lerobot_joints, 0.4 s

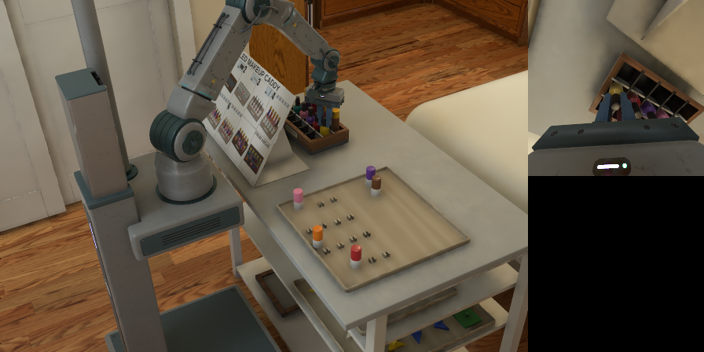R joints -20 41 -5 98 8 41 -28, 577 172 87, 0 0 -100, -62 78 1, 15. Torso joints 487. Camera -311 -1345 1161, 33 74 -59, 90 -44 -5
{"j1.pos": -19.6, "j2.pos": 41.1, "j3.pos": -5.2, "j4.pos": 97.6, "j5.pos": 7.6, "j6.pos": 41.5, "j7.pos": -28.4, "grip.pos": 14, "t1.pos": 486.9}

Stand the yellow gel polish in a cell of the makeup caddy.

{"j1.pos": -19.6, "j2.pos": 42.3, "j3.pos": -5.1, "j4.pos": 97.4, "j5.pos": 7.5, "j6.pos": 40.5, "j7.pos": -28.4, "grip.pos": 28, "t1.pos": 486.8}
